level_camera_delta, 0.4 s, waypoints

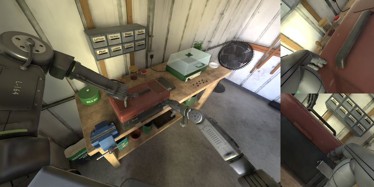R 185 561 407, -28 89 36, -55 -46 70, 81, tips 13 -9 103, 18 88 105, 3 89 105, -11 89 102, -24 87 86. L -97 491 432, -1 100 3, 14 3 -99, 81, tips 13 10 103, 18 -89 104, 3 -91 105, -11 -90 102, -24 -88 86. Camera 1560, 0 71 71, 100 0 0

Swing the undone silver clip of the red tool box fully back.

R508518489500500500500t500502501i500499501m500498500r500498500l500499501 L500510501498500499492t501496501m502506503
